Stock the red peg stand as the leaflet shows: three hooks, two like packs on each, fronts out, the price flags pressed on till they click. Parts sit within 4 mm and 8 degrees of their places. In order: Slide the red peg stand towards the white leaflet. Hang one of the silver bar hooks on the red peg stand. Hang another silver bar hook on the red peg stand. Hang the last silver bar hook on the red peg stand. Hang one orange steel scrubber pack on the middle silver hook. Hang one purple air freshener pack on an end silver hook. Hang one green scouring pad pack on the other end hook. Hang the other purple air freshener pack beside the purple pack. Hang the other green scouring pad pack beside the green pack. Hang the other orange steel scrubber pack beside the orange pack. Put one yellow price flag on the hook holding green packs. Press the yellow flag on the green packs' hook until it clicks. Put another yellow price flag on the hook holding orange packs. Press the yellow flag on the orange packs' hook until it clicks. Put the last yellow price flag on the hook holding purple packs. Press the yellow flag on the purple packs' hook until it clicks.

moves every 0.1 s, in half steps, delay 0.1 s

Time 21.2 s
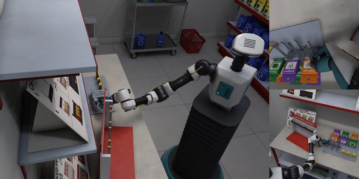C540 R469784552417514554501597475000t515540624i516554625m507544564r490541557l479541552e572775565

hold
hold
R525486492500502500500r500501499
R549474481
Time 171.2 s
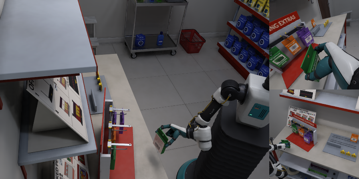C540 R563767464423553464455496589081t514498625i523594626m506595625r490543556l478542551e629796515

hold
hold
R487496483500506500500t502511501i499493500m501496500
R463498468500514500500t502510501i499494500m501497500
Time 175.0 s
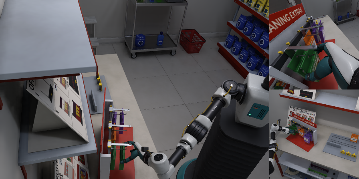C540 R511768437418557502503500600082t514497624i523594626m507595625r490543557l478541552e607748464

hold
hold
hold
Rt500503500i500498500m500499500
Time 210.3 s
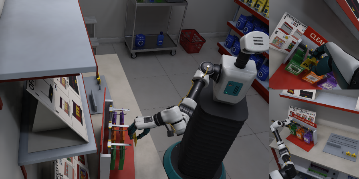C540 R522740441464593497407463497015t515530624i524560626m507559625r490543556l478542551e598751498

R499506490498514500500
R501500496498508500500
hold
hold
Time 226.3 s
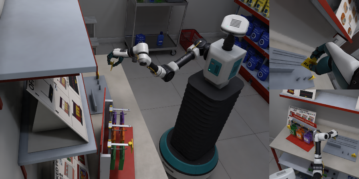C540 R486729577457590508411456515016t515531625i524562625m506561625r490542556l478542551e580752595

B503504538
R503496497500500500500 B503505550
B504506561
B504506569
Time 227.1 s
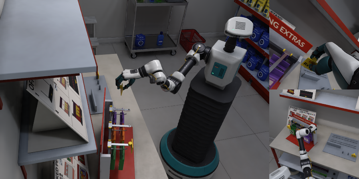C540 R506729515457590494411456487016t515531625i524562625m506562625r490542556l478542551e589752561

R505496503 B504507573
B504506567
B504505557
B503504547
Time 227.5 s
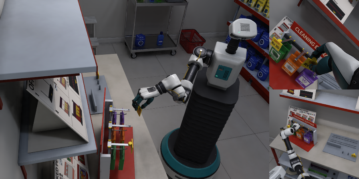C540 R530729478459590485416456468015t514531624i524561626m507562625r490543556l478542551e602752540

B502503535
Rt502512496i499494498m499495498 B501502521
hold
hold
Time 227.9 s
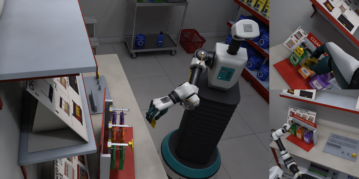C540 R545729461461590481420456459015t514531624i524561626m507562625r490543556l478542551e609752531

hold
hold
hold
hold
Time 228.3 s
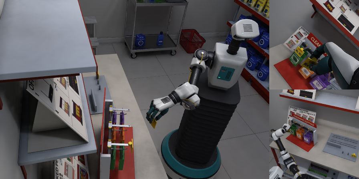C540 R545729461461590480420456459015t514531624i524561625m506562625r490543556l478542551e609752531

hold
hold
R487504505500508498500
R468514510501516496500
R448526515502526493500
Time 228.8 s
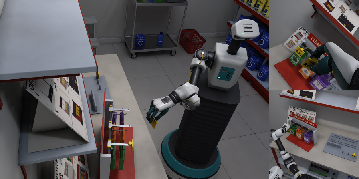C540 R545729461461590480420456459015t514531624i524561625m506562625r490543556l478542551e609752531

R439530520502530493500
R433532521500534494500
R437530520500532494500
R447526518500528494500t503512497
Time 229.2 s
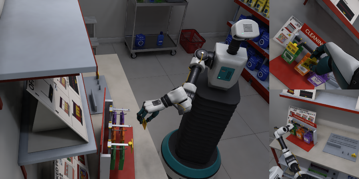C540 R532736465462592490411461477015t514531624i524561625m506562625r490543556l478542551e604748532

R457520517501522496500
R470512514500516498500
R482508509500510498500
R491502506500506500500
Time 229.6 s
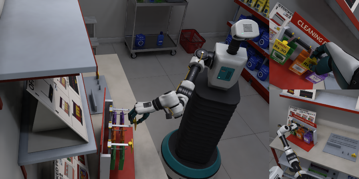C540 R523741468465593496407464491015t515531624i524561625m506561625r490543556l478542551e599744532

R499498504500502500500
hold
hold
hold
R498502499500498502500
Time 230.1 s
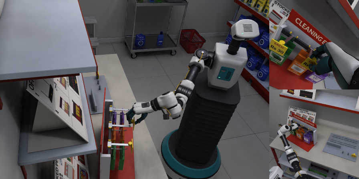C540 R521742468465594497407465494015t516531624i524561625m506561625r490543556l478542551e599743532

R493510496
R489514497501498504500
R491510496
R498506499t500512497m500496499
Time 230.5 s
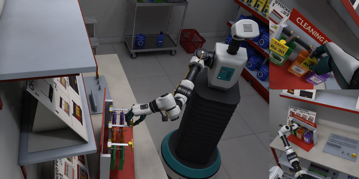C540 R519744467464593497407463492015t516531624i524561625m506561625r490543556l478542551e598743532

R502506500
R505506503
R505506503
R503504503
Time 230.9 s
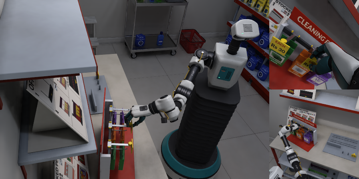C540 R519746467463593497407463492015t515531625i524561625m506562625r490543556l478542551e598744533

R500504502
R500502502
R500502502
hold
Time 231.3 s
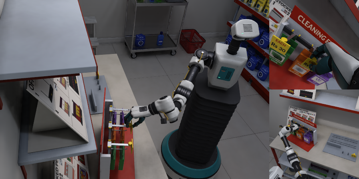C540 R518747467463593497407463492015t514531625i524561625m506562625r490543556l478542551e598745533

hold
Rt501506498i499497499m500498499
R500498502t500501500i500500501m500500501
Rt500498500i500502500m500502500
R500498502t500496500i500504500m500505501
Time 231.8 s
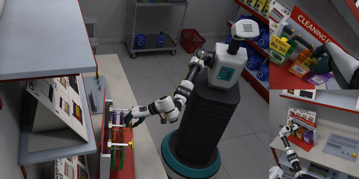C540 R518748467463593497407463492017t514530625i524562626m506562625r490543556l478542551e598745533

Rt500491499i500511499m500511500r500499502l500499501
R500496502m500513500r501497503l501497503
R503482503t501495500m500512500r500498506l501498506
R505468505500500500500m500503500l501498505
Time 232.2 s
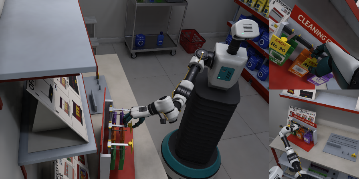C540 R518748467463593497407463492034t514522624i524571625m506572625r490541558l478541552e598744533

R519464510501500496500m500498500r500500503l500500502
R530472513502500491500r500500502l500500502
R533478514499498490500m500498500r500500502
R526486512500498492500r500500502l501499502
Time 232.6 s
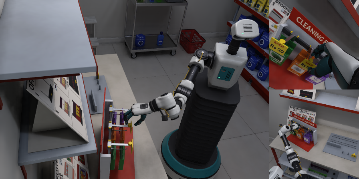C540 R519744468465594497407465492038t515521625i524573625m506574625r490540562l478539556e598743532

R515492509r500500502l500500502
R507496504r500500502
Rl500500501
hold
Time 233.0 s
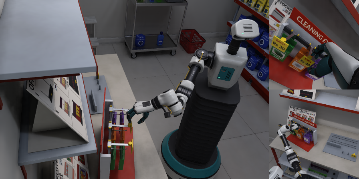C540 R524742470470595497405469491038t515521625i524573625m506573625r490540566l478539560e599744532

hold
R505502503500502498500
R503508503
R503514503
R500516502
R502518501
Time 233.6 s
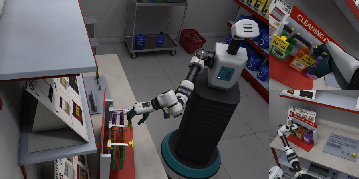C540 R524744470470596497405470492038t515521625i524573625m506573625r490540566l478539560e599744533

R502524501
R502532501i500500501
R500536500
R498534500i500498501
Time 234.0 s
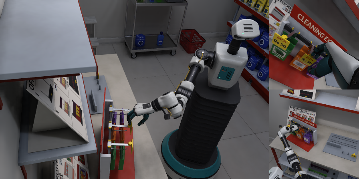C540 R524746470469595496405468493038t515521625i524574625m506573625r490540566l478539560e599747533

hold
R496522499i499497501
R496508499i499496501
R498498499
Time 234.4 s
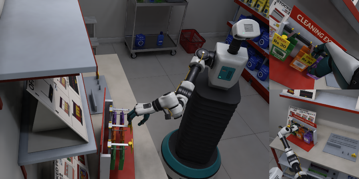C540 R524745470467594495406467493038t515521625i524575625m506573625r490540566l478539560e599748534

R500488500i499497500
R502480501503500497500i500499500
R505474503
R505478503i500501500
